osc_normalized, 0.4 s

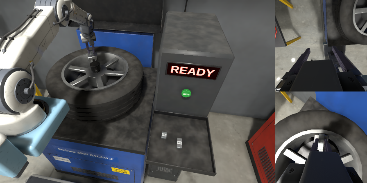R 939 -75 31, 29 17 -94, 51 -86 0, 19. L 645 294 256, 0 0 -100, 0 -100 0, 80. Camera 62 -552 570, 71 14 -69, 19 -98 0

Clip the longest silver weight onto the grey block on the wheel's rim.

[0.001, 0.000, -0.108, 0.000, 0.000, 0.000, 1.00, 0.000, -0.001, 0.000, 0.000, 0.000, 0.000, -1.00]
